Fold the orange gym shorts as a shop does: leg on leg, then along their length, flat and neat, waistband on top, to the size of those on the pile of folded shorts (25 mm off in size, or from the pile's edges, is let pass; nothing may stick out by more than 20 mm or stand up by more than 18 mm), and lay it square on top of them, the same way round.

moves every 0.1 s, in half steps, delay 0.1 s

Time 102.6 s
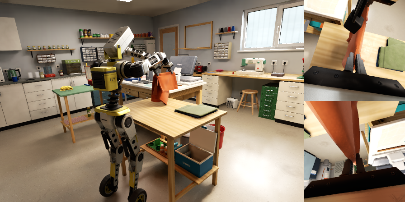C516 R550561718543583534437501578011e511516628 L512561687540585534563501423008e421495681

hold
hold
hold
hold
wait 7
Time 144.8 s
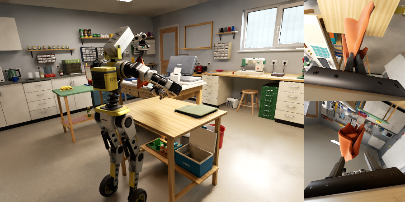C516 R493579659451477584421552468060e535568547 L472518704483594529414499450008e413484678

R491512509498492531500e496520525
R492512513498492531500
R490512514498490531500
R489512515498490531500
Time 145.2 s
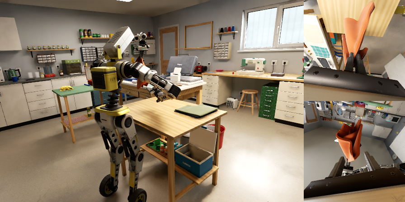C516 R491582661453466581413531462060e533574552 L472518704483594529414499450008e413484678

R488512518496490530500
R488510518498488528500
R490508517499488526500
R490506514498492521500
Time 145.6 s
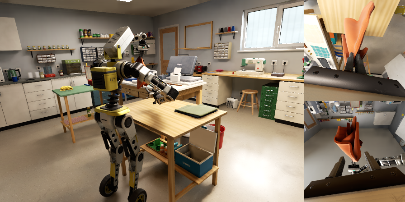C516 R488584665454457578412510454060e530579559 L472518704483594529414499450008e413484678

R493504510498494514500
R494504509499494508500
R498502504501498504500
R500500500500500503500
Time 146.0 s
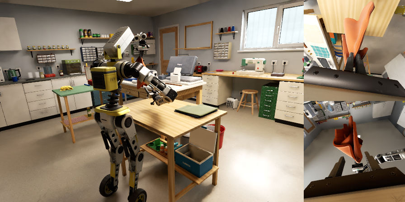C516 R487585667455453576414501450060e529581562 L472518704483594529414499450008e413484678

R500500500
hold
hold
R502502503499500498500
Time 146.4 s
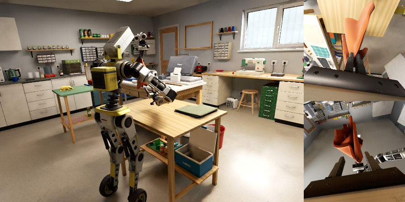C516 R487585667456453576414500450060e529581562 L472518704483594529414499450008e413484678

R505502507
R505504511496502498500
R508506514495502496500
R512506516494500495500
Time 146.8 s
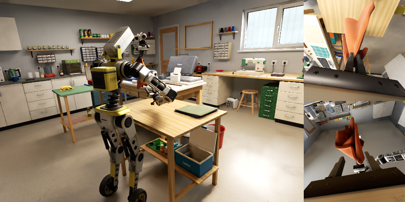C516 R488586670455456578413500450060e529581563 L472518704483594529414499450008e413484678

R514510520491500494500
R515510521489500495500
R513510522489500495500
R513510522491500494500
